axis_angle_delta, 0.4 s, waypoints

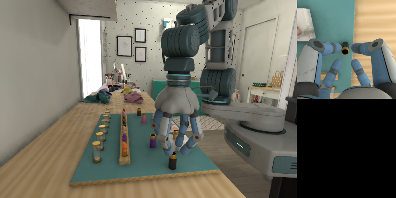R 413 209 82, 0 0 -100, 54 84 0, 37, tips 0 -28 157, 28 0 157, 0 28 157, -28 0 158. Base. Camera 466 597 282, 5 -98 -20, -100 -5 2

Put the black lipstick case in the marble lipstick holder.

position: 0.1 -0.4 -0.8; gripper: 3.8; thumb: 0.0 0.0 0.0; index: 0.0 0.0 0.0; middle: 0.0 0.1 0.0; ring: -0.1 0.0 0.0
base: 0.0 0.0 0.0
